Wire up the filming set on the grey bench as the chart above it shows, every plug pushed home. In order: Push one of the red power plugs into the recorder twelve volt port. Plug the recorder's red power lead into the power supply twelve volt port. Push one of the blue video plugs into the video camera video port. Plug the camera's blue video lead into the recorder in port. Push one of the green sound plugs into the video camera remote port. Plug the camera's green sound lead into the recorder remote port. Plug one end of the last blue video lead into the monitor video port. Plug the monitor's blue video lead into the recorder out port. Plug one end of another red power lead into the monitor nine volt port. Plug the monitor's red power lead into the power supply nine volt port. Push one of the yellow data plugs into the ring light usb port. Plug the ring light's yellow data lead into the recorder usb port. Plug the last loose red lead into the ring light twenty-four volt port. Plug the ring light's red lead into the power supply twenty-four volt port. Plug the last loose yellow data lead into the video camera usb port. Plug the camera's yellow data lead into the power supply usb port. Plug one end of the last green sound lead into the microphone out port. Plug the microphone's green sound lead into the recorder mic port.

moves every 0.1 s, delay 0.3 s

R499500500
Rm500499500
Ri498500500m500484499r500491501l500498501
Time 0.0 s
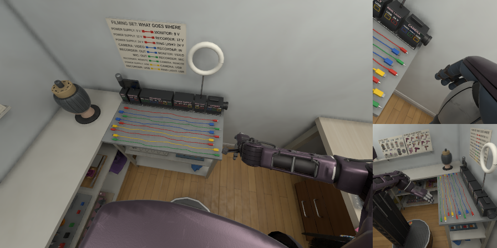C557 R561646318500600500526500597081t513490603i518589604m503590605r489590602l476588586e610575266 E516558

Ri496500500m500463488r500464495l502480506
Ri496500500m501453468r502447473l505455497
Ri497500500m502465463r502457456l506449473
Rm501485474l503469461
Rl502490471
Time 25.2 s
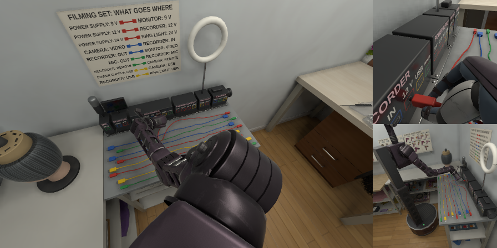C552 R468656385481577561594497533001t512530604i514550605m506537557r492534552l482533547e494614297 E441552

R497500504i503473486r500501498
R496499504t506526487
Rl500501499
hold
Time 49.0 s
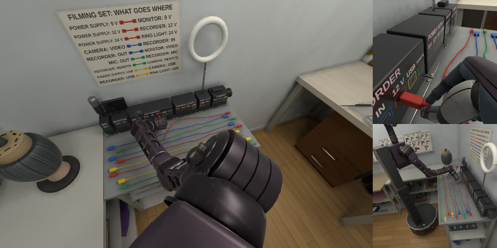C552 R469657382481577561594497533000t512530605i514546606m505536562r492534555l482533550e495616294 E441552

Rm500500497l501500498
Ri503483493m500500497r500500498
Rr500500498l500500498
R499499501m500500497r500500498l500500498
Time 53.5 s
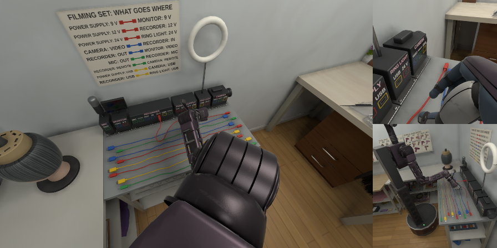C552 R523641386481577561594497533012t513522605i513557605m506537562r492534555l482533550e524624286 E441552

R550495508e532492506
R548495508e531491507
R540495507e525491506
R531496505e519493505
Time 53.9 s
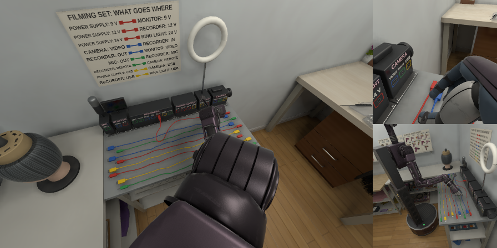C552 R545639390481577561594497533012t513522605i513557605m506537562r492534555l482533550e537622288 E441552

R517498502e510496502
Re504498501
hold
hold
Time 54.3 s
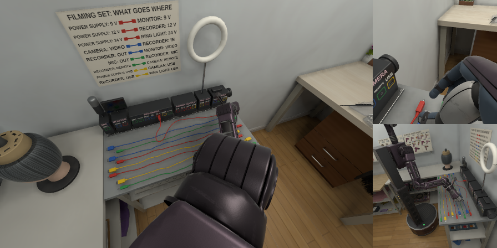C552 R559638393481577561594497533012t513522605i513557605m506537562r492534555l482533550e548618291 E441552

hold
hold
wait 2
R498499500
hold
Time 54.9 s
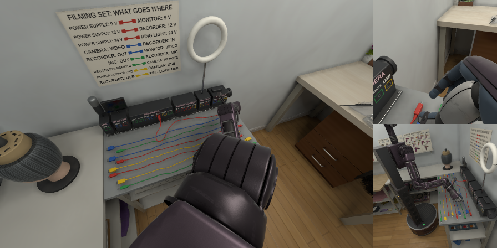C552 R561638393481577561594497533012t513522605i513557605m506537562r492534555l482533550e549618291 E441552

hold
R499500499
hold
B499497500
B497487500
B495473499
B492462499
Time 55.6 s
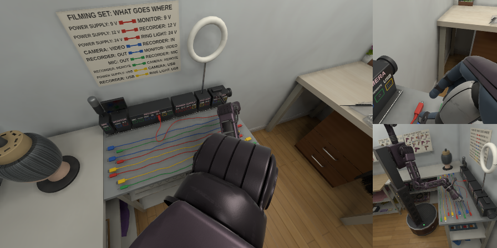C552 R561638393481577561594497533012t513522605i513557605m506537562r492534555l482533550e549618291 E441552

B490455499
B490453499
B491455499
B492464499
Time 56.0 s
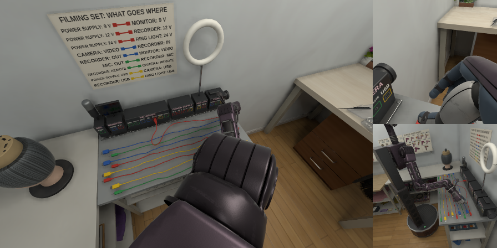C552 R561637394481577561594497533012t513522605i513557605m506537562r492534555l482533550e552618294 E441552

B495476499
B498489499
hold
hold
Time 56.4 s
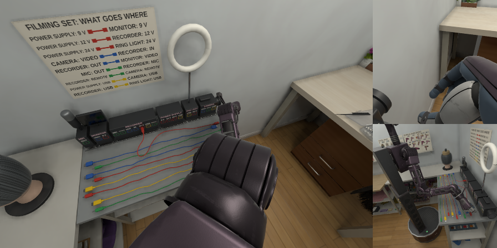C552 R560638393481577561594498533012t513522605i513557605m506537562r492534555l482533550e548618290 E440552

hold
hold
hold
hold
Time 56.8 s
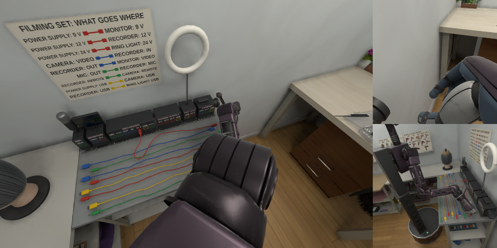C552 R560637393481577561594497533012t513522605i513557605m506537562r492534555l482533550e549618291 E441552

hold
hold
hold
hold
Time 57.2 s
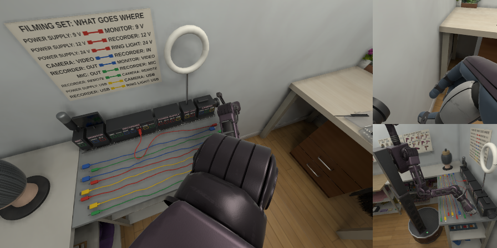C552 R560638393481577561594497533012t513522605i513557605m506537562r492534555l482533550e549618291 E441552

R497498501499497497500
R490494504496490490500
R481490507492479480500
R472489508488468469500
R465493504483460459500
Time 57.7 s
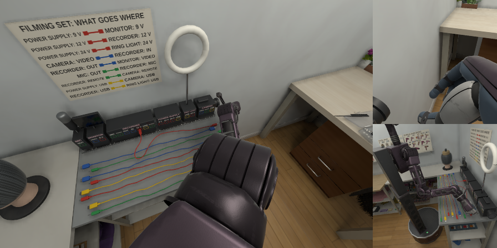C552 R560638393481577561594496534012t513522605i513557605m506537562r492534555l482533550e549618291 E441552

R463501497480455452500e532474518
R466510489477452448500e531471519
R473517481477454449500e528470518
R482519477478459454500e524470517
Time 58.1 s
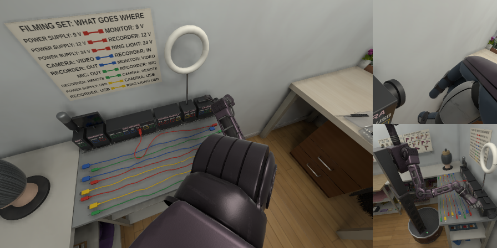C552 R550635395496591542564470571012t513522605i513557605m506537562r492534555l482533550e559611296 E441552

R490518477482466462500e518475514
R495514483487476473500
R498507490493488487500
R499502496497496496500
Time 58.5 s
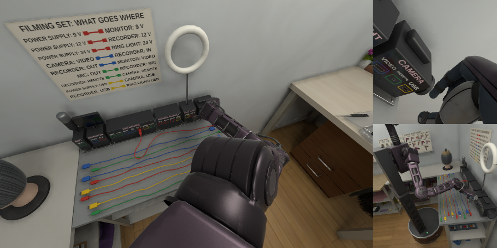C552 R541641388543586526485479597012t513522605i513557605m506537562r492534555l482533550e570600303 E441552

hold
hold
R502510501
R506523502
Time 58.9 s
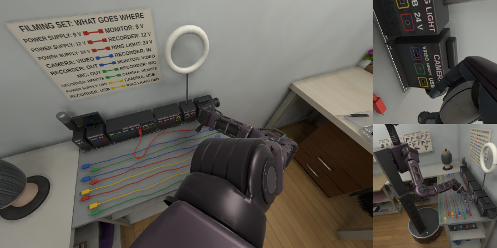C552 R540644383558576528460497592012t513522605i513557605m506537562r492534555l482533550e574595306 E441552

R508535503
R509541504500501500500
R506537502
R503529500
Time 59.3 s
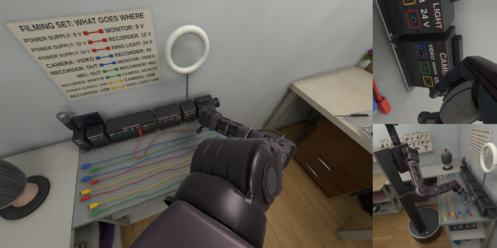C552 R542649384558577527460497592012t513522605i513557605m506537562r492534555l482533550e573596306 E441552

R500520499
R499514500t500506500i500495500
R499508500
Rt502506500i500495500
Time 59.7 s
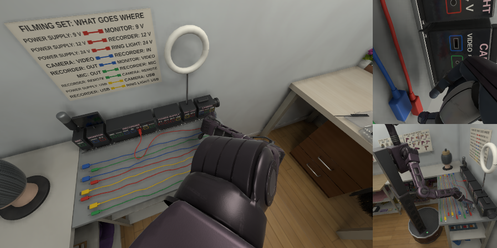C552 R545664385559577527461498592012t513522605i513557605m506537562r492534555l482533550e567602304 E441552

R499502499t504506500i501495500
Rt504506500i500495500
Rt504507500i500494500
Rt503503499i501497499
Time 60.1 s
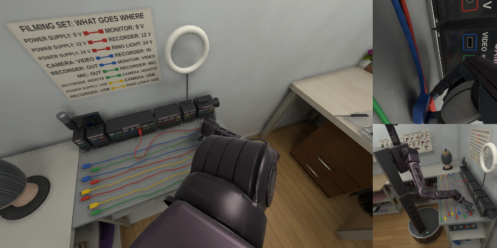C552 R545668386558577527461497592007t509525605i513553605m506537562r492534555l482533550e565604304 E441552

Rt502508497i501493497m500500499r500500499l500500499
Rt502510496i502490496m500500497r500500497l501500498
hold
Rm500500497l501500498
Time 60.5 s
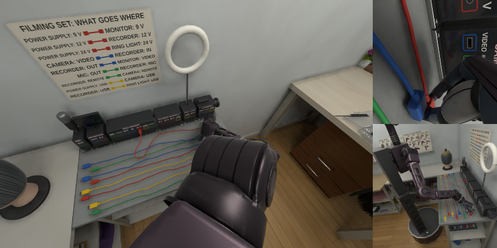C552 R545668386558577527461497592002t510528605i513549606m506537562r492534555l482533550e565604304 E441552

Rm500500497r500500498l501500498
R499496499t501511497i502487496r500500498
R499486498499499500500i502486495m500500497r500500498l500500498
R498474498500495500500t501510497i502488496r500500498l500500498
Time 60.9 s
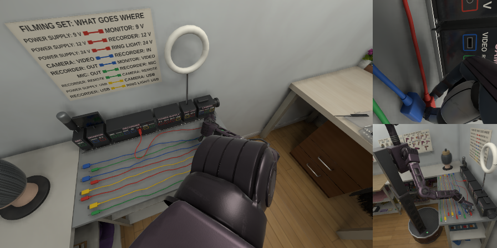C552 R545668386558577527461497592001t511530604i513550606m506537559r492534552l483533548e565604304 E441552

R495466495500488500500t502507498i501493498m500500498r500500498e526475502
R491463492500483500500i501494498r500501499l500501499e530468502
R489464491500481500500t502508498i501492497e529466502
R486469490500481500500t502510498i502491497m500500499r499501499l500501499e523469502
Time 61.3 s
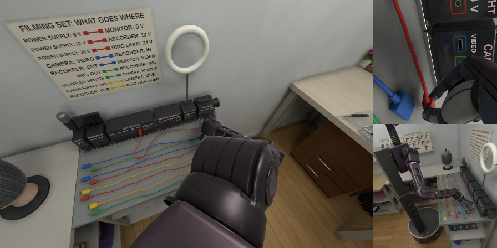C552 R545662385557577529458497591001t509529604i513548605m506537556r492534550l482533546e569601303 E441552

R481474489500480499500t502511497i502490496e518472503
R476482488500480500500t502512496i502489496m500500498r500501499l500501499e512478504
R472490487500480500500t503513495i502488495r500501499l500501499
R468495486500480500500t503513496
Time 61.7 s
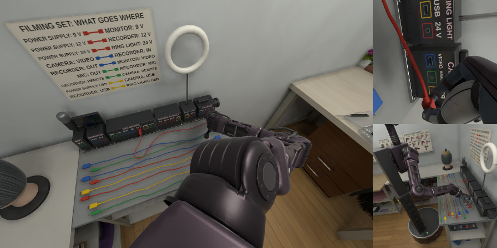C552 R540648382548577542436497577002t510529605i513548605m506537555r492535549l482534545e580588304 E441552

R465498486500480500500t503511497i501489496r500501499l500500499
R464500486500480500500t503507498i500493498
R463501485500480500500i500494498m500500501
R464502485500480500500t503508498i500493498r500500501l501500501
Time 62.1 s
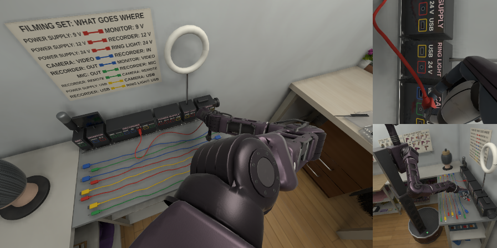C552 R528643377534577555417497555001t509529604i515548605m506537553r492536548l482535543e584581306 E441552

R464501485500480500500t503509498i501491497
R464501485499480501500t503511497i501490496
R464501486499480501500t503512497i502488496m500501499r500500499l500500499
R464502487500480500500t503513496
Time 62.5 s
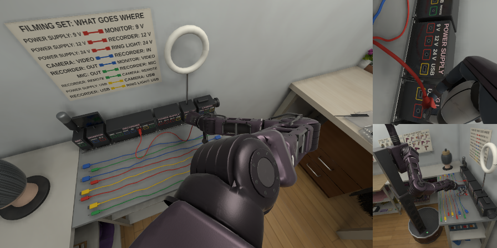C552 R513643371517576562404498529001t509529604i514549606m506537553r492536547l482535543e582579311 E441552

R464502487500480500500i502488496
R466506490499480500500
R470512497499480500500
R476518506500482500500
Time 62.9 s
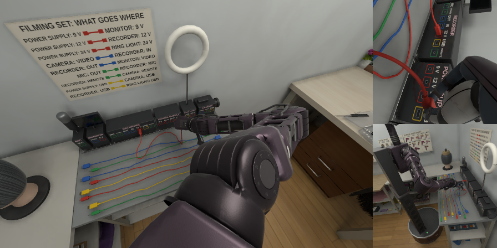C552 R498644365498576565400497500001t509529605i513548606m506538553r492536547l482535543e577577319 E441552

R484524514500485500500
R491523517500489500500
R494516517500494500500
R496508512499497500500
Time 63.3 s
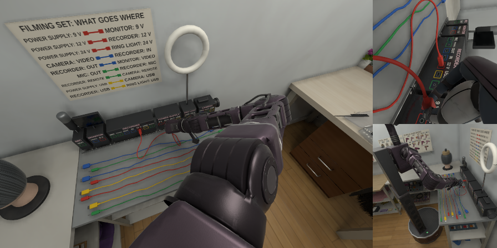C552 R485649363481576562404498473001t509529604i513548606m506538553r492536547l482535543e567576328 E441552

R497503505
Rt504511497i502489496
Rt503507498i501493498
Rt503506498i501494498m500499502r500500501l500500501
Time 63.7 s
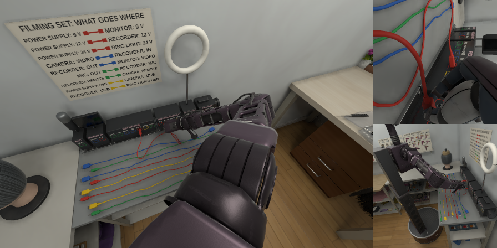C552 R482656370474577559407498462001t509529604i513548606m506538553r492536547l482535543e560579332 E441552

Rr500499502l500499502
Rm500499502
Rm500500502
hold
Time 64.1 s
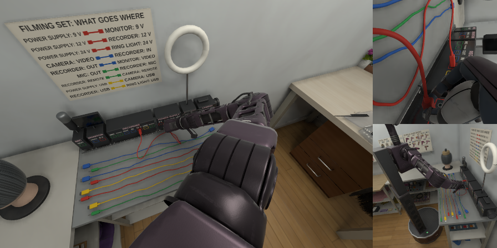C552 R481656370474577558408497462002t510529605i514549606m506538553r492536547l482535543e559579332 E441552

R499500501
R498499505500498499500
R498499507
R498499507500499499500
R498499505
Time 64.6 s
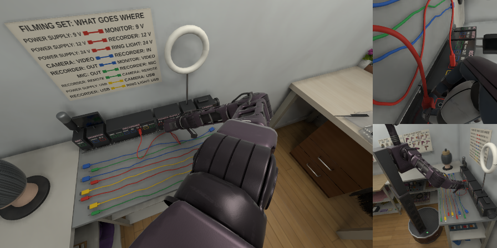C552 R481656370474577558408498462002t510528604i514548606m506537556r492535549l482534545e559579333 E441552

R498499504
R499500503
hold
R499499500t501507498r500500501l501500501
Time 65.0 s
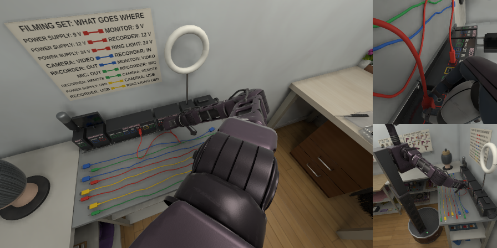C552 R481656373474577558408498460002t510528604i514548606m506537556r492535549l482534545e556577335 E441552

Rt500509498i501492498l501500500
Rt500507498i501494498
R499500500t500510498i501491497
R498500502t501516495i502485494
